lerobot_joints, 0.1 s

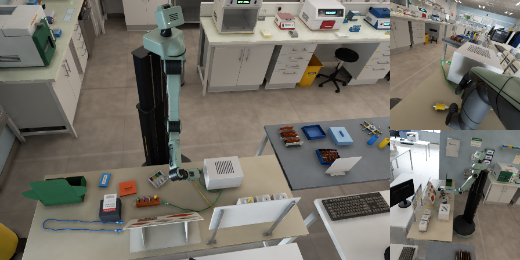R joints 50 20 67 36 -109 -86, 420 -237 53, -25 23 -94, 67 74 0, 14, tips 22 33 129, 23 80 131, 8 52 89, -13 48 80. Torso joints 821. Base. Camera 893 -1016 1571, -34 56 -75, 82 58 6
{"j1.pos": 50.1, "j2.pos": 19.9, "j3.pos": 67.2, "j4.pos": 36.3, "j5.pos": -108.5, "j6.pos": -86.0, "grip.pos": 12, "thumb_x.pos": 22.0, "thumb_y.pos": 32.8, "thumb_z.pos": 128.5, "index_x.pos": 23.0, "index_y.pos": 79.9, "index_z.pos": 130.6, "middle_x.pos": 8.2, "middle_y.pos": 52.4, "middle_z.pos": 89.3, "ring_x.pos": -13.4, "ring_y.pos": 48.2, "ring_z.pos": 79.6, "t1.pos": 820.6, "forward.pos": 0.0, "left.pos": 0.0, "turn_left.pos": 0.0}

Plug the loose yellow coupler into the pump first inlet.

{"j1.pos": 50.1, "j2.pos": 20.2, "j3.pos": 64.9, "j4.pos": 35.8, "j5.pos": -106.8, "j6.pos": -87.3, "grip.pos": 13, "thumb_x.pos": 22.3, "thumb_y.pos": 33.5, "thumb_z.pos": 128.5, "index_x.pos": 22.7, "index_y.pos": 80.6, "index_z.pos": 130.6, "middle_x.pos": 7.4, "middle_y.pos": 52.0, "middle_z.pos": 89.1, "ring_x.pos": -13.4, "ring_y.pos": 48.2, "ring_z.pos": 79.2, "t1.pos": 820.6, "forward.pos": 0.0, "left.pos": 0.0, "turn_left.pos": 0.0}
